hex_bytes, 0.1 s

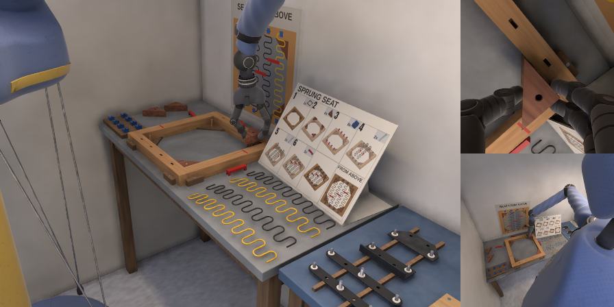R 81 617 1403, 12 99 3, 98 -11 -18, 36, tips 0 -30 176, 15 28 178, -15 29 178. Base. Camera 696, 0 45 89, 100 0 0

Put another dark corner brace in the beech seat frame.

7FE7F880E8178077FADBF800800800800800800800800800800800800
